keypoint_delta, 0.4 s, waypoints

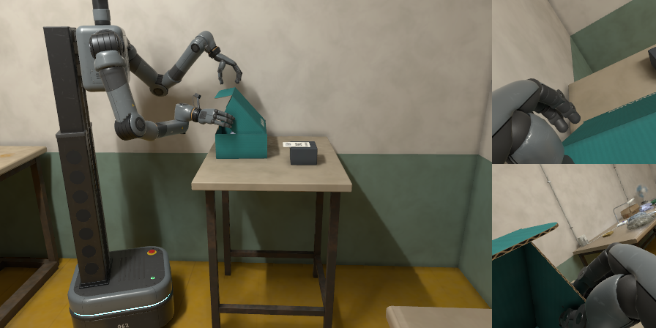R -72 340 1671, 91 35 20, 29 -24 -93, 0, tips 17 37 124, 24 54 124, 6 52 123, -13 57 120. L -82 199 1905, 4 100 -8, -98 2 -20, 60, tips 16 -8 123, 27 -85 125, 6 -85 124, -16 -85 121. Base. Camera 1318, 0 31 95, 100 1 0

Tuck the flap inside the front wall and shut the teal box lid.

R500500500500500500500500500t499508497i499492497m500500500r500500500 L543497453456487548466511501t500502500i500498500m500499500r500499500 B500500500
